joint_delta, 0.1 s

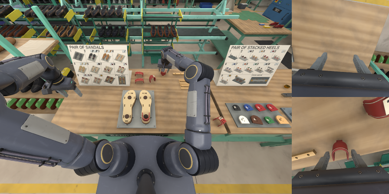R joints -5 63 6 46 -36 60 32, 720 -157 41, 30 -7 -95, 22 98 0, 62. L joints 10 9 -18 94 -16 68 -21, 382 439 147, 0 0 -100, -5 100 0, 76. Torso joints 505. Base. Head 0 56. Camera 44 1 627, 56 0 -83, 0 -100 0

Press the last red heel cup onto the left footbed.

R501500500502500497500500 B500500500
